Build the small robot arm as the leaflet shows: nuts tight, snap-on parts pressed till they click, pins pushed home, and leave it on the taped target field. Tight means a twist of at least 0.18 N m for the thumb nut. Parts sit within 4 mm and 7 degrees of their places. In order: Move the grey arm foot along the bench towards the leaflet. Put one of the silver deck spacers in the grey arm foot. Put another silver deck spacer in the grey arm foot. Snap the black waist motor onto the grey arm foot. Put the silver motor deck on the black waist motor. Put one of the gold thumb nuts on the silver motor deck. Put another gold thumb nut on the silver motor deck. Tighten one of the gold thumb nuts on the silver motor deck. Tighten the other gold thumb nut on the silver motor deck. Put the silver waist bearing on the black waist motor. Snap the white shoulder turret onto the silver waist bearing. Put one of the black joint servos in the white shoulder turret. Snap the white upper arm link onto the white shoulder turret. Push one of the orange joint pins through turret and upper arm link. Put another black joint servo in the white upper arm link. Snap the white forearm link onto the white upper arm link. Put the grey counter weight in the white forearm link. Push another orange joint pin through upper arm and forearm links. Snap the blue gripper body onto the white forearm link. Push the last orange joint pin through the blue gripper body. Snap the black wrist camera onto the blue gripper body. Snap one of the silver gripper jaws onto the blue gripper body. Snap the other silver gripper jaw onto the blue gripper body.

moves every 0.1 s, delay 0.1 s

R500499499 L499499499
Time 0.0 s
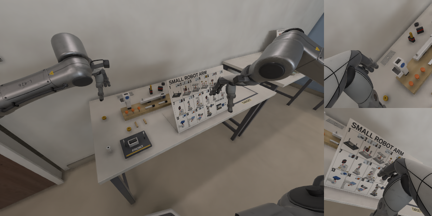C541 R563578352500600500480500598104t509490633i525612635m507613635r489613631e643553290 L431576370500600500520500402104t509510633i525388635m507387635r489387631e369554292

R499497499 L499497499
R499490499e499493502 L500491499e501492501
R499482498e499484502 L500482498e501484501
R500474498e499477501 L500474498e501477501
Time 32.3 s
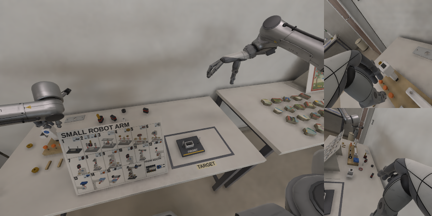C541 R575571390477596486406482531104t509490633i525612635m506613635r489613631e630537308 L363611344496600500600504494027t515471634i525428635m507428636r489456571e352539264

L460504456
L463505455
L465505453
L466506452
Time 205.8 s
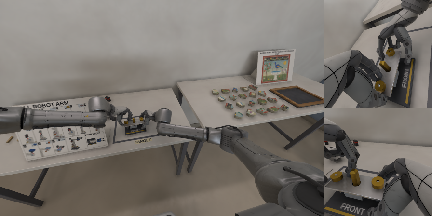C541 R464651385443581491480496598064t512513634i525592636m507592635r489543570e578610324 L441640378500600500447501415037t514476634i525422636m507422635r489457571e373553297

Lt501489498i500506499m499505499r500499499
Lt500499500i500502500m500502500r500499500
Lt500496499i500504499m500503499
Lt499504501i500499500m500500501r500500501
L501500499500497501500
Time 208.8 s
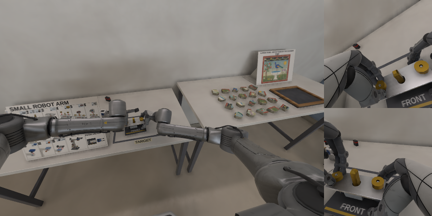C541 R464651385443581491480496598064t512512634i525592636m507592635r489543570e578610324 L441640378500600500541500409017t516467633i525434635m509435634r489456566e382570301

Lt504460481r500499497
Lt504460481r500499497
L501500500500503500500t504460481
L501500500500518500500t504461481r500499498
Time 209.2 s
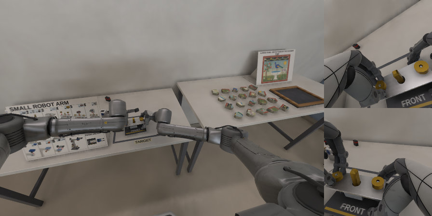C541 R464651385443581491480496598064t512513634i525592636m507592635r489543570e578610324 L441640378500600500540500409016t516467633i525434635m506435634r489455562e382570301

L501500500500534500500t504461481e482490487
L500500499500543500500t504461481r499499499
L500500499500545500500t504462482e483477489
L500500500500547499500t503462483i498522491
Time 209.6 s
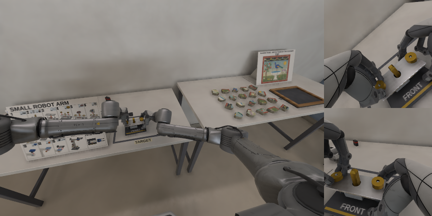C541 R464651385443581491480496598064t512512634i525592636m507592635r489543570e578610324 L441641378499600500502500400015t516466633i525433635m506436634r489454561e376566297

L501500500500544499500t503462482m500516492r500499500
L503499499500529498500t503462482m500513493
L504499498t502471488i496518493m500508496
L504499499500503500500t500490497i497506498m501502499r500501500
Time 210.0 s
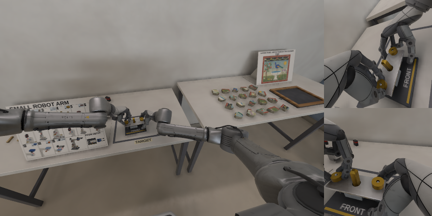C541 R465651385443582491479496598064t512512634i525592636m507592635r489543570e578610324 L440640379500600501449500414012t516465633i529433635m505440633r489453560e373555296

L504499499t500501500i499500500m501499500
Lt500501500i499499500m501499500
Lt500501500m500499500
Li499499500m500498500
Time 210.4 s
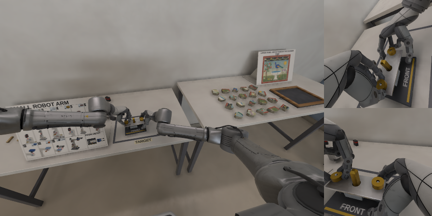C541 R464651385443582491479496598064t512512634i525592636m507592635r489543570e578610324 L440640378500600501447500415017t516468633i528431636m505439633r489454560e373554296

Lt500502500i499497500m500496500
Lt499506500i499494500m501489501r500501503
Lt498510500i498492499m502485500r500501506
Lm502486501r500502508
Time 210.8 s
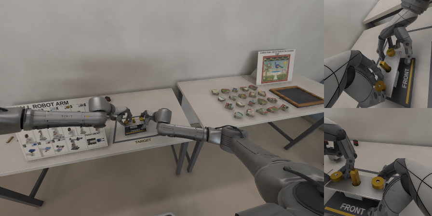C541 R464651385443581491479496598063t512513634i525592636m507592635r489543570e578610324 L441640378500600501447500415027t515472633i527426636m506431634r489455562e373554296

Lt499503501i499497500m501494501
Lm500500501r501501505
hold
Lt501497500i500502500
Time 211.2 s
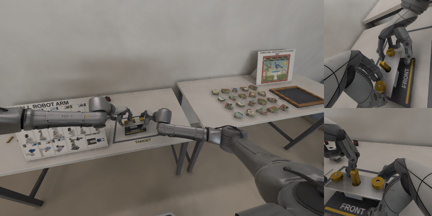C541 R464651385443581491480496598063t512513634i525592636m507592635r489543570e578610324 L441640378500600501447500415039t514477634i526422636m507422635r489457570e373554296

Lt501496500i500504500m500503500r500500501
Lt501490498i500504499m500504499r500500499
Lt500498500i500501500m500501500r499500500
L500500499499497500500t500501500i500501500m500501500
L500501499499482500500i500500501r500500501
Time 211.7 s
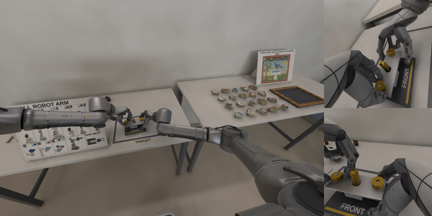C541 R464651385443581491480496598064t512513634i525592636m507592635r489543570e578610324 L441640378500600501447500415028t515470634i526426635m507425635r489457571e373554296

L500500499500465500500
L500500500501456500500e507532502
L500500501501454500500
L502500500500454500500
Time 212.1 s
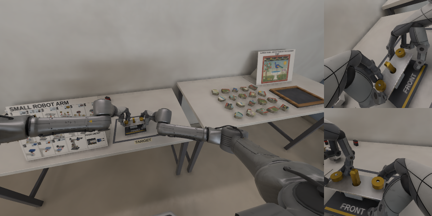C541 R464651385443581491480496598064t512513634i525592636m507592635r489543570e578610324 L441640378500600500484500401031t515473634i526426636m507425635r489457571e373563296

L502500499500456501500e526518518
L501500499500472502500
L501500500500489502500
L500499500500498501500
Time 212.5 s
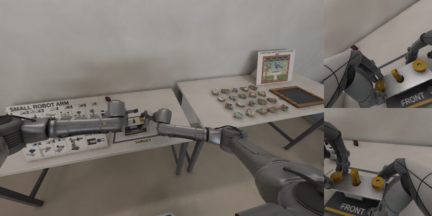C541 R464652385443581491480496598064t512512634i525592636m507592635r489543570e578610324 L441641378501600500539500408031t515473634i526426636m507425635r489457571e381570301

Lt500498500i500504499m500501500
Lt501495500i500507499m500504500
Lm500504500
Lt501496500i500504500m500504500
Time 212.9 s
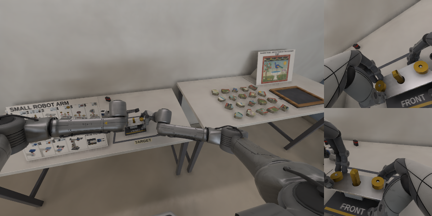C541 R464652385443581491480496598064t512512634i525592636m507592635r489543570e578610324 L441641378500600500541500409027t515471634i526429635m507427635r489457571e382571301

Lt500501500i500504500m500504500
Li500499500m500504500
Lm500504500
Lt500498500i500501500m500500499
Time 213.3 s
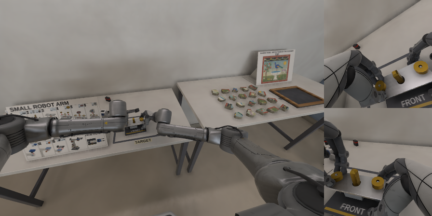C541 R464652385443581491480496598064t512512634i525592636m507592635r489543570e578610324 L441641378500600500541500409022t515470634i526433636m507432635r489457571e382570301

Lt501484496i499509498m500506497r500500498
Lt503474492i498514496m499511495r500500497
Lt502479493i498511496m499510496r500500497
L500500500t502476491i497513495m499511495r500500497
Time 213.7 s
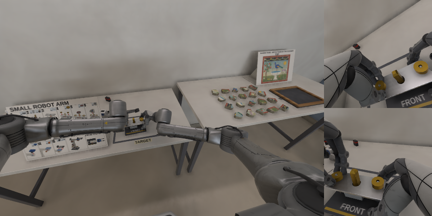C541 R464652385443581491480496598064t512512634i525592636m507592635r489543570e578610324 L441641378500600500541500409018t516468634i526434635m507433634r489457570e382571301

Lt503472489i497515495m500513495r500500497
Lt503471489r500500497
L500500500500503500500t503471488i498516494m500513494r500500497
L500500500500518500500t503468486i497517493m500514493r500499497
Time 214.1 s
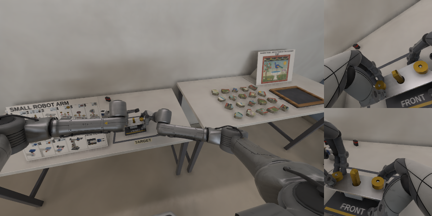C541 R464652385443581491480496598064t512512634i525592636m507592635r489543570e578610324 L441641378500600500540500409017t516467634i526434635m506434635r489457566e382571301

L500500500500535500500t503466485i497518493m500515493r500499497e481488487
L500500499500544500500t504462482i496520492m500516492r500499497
L501499499500546499500t504461482i497522491r500499498e483479489
L501500500500546499500t504462482m499516492
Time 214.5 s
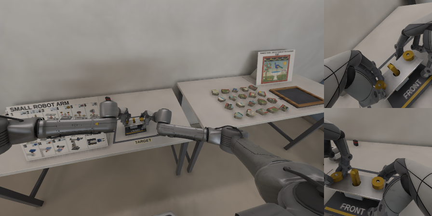C541 R464652385443581491480496598064t512512634i525592636m507592635r489543570e578610324 L441641378499600500494500400015t516466633i525433635m507435634r489455562e376567297

L501500500500544499500t504462482r500498499
L503499499500529499500t504462482m499512494
L504499498t502471488i495517494m500507496
L504499498499503499500t501490497i498507498m500502499r500501500
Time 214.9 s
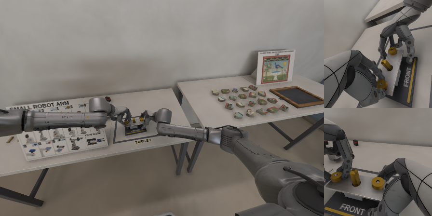C541 R464652385443582491479496598064t512512634i525592636m507591635r489543570e578610324 L440641379499600501448500415013t516466633i528432636m506440633r489453560e373556296

Lt500501500i500501500m500499500r500501501
Li501501500m500498500
Lt500501500i501501500
Li500500499m501498500
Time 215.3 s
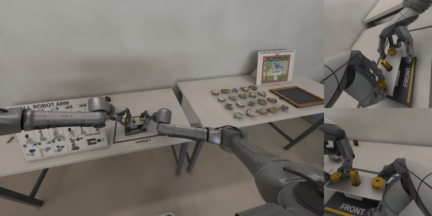C541 R464652385443582491479496598064t512512634i525592636m507592635r489543570e578610324 L440641379500600500447500415018t516468634i528431636m506438633r489454561e373555296

L503500498t500502499i500498499m501497499
Lt499505500i500494500m501492500r500501503
Lt499509500i499491500m501486501r500501505
Lt499506500m500486501r500501506
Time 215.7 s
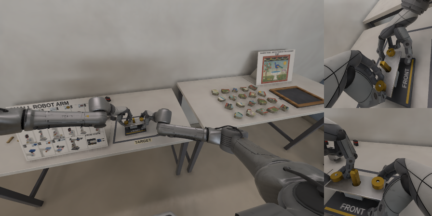C541 R464652385443581491479496598064t512512634i525592636m507592635r489543570e578610324 L441641378500600500447500415027t515472633i528427635m507431633r489455563e373555296

Lt499503500i498496500m500494501r500501506
Li499499500r500501505
Lm500502501
R502506499 L500499499500498500500t500502501i500497500m500498501
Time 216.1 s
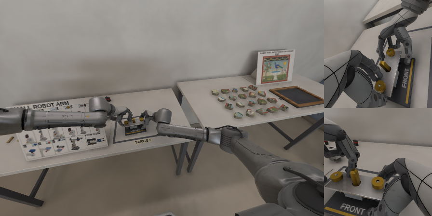C541 R464652385443581491479496598064t512512634i525592636m507592635r489543570e578610324 L441641378500600500447500415039t514477634i526422635m507421635r489456570e373555296

R504498499 L500497500498493496500t499506500i500494500m500494500e500501500
R506488500501500499500 L499495500497487492500t499509500i500491500m500491500
R507480501502497496500 L499493500496484490500t498510500i500490500m500490500
R506477500502493491500t500498500i500501500m500501500r500500501 L500494498497484490500m500493500
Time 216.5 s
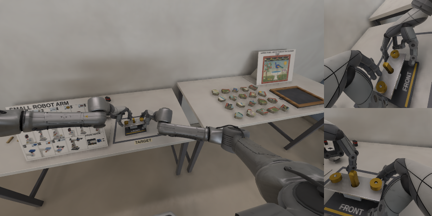C541 R466649384444582491479496598066t512510634i525592636m507593635r489543570e579609323 L441640378507600497458501409053t513484634i526415635m507414635r489456571e372556294

R503480500503491488500 L502496499498484489500
R501483500503489486500t500502500i500499500m500498500 L502501499498484489500
R500486500504488485500t501506500i500495500m500494500 L501503500498484489500t500501500
R500486500504488485500t502509500i500491500m500491500 L501504499499483489500
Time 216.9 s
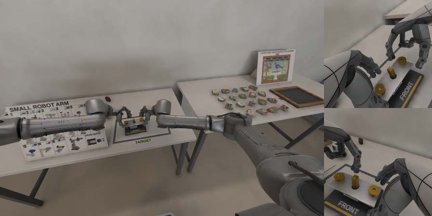C541 R467642385460591488466497594066t512510634i525592636m507592635r489543571e580597331 L442639378523597497480502402063t512489634i526409635m507409635r489456571e369563291

R499486498505489486500t502511500i500489500m500490500 L501505499500483489500
R497486498506489486500t502510500i500489500m500489500 L501505498501484489500
R495486498506489486500t500501500i500497500m500499500 L501505498502484489500e499533486
R494487498506489486500t500504499i500497499m500497499r500500499 L500506498502483489500e500533485
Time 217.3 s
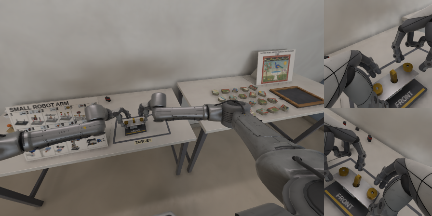C541 R468638385481598491451498587041t514522634i525579636m507579635r489543571e576585338 L443640378538592504503503400064t512489634i526409635m507409635r489456571e367574285

R493487497507488487500t500499500i500498500m500498500r500500501 L501506498503483489500
R493487497507489488500t500503500i500495500m500495500 L501506497503484489500
R495491498505493492500t500503500m500496500r500500501 L501507496504484489500
Rt501504500 L501507497505484490500
